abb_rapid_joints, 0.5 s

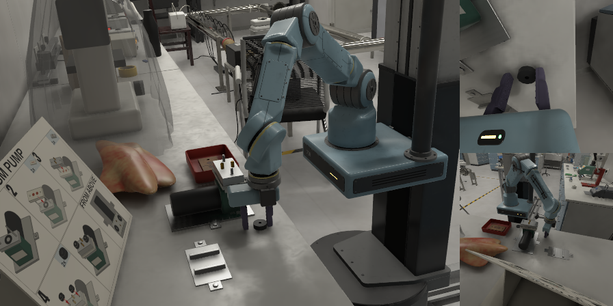R joints -36 50 16 79 -32 63 -43, 487 431 17, -1 0 -100, -99 14 1, 40. Torso joints 399. Camera 754 1292 570, -21 -89 -40, -96 26 -8
MoveAbsJ [-36.1,49.6,15.9,79.5,-31.7,62.5,-43.0], vmax, fine, tool0;
g_MoveTo 40.1;
Set_torso [398.5];

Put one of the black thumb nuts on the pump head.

g_MoveTo 0.1;
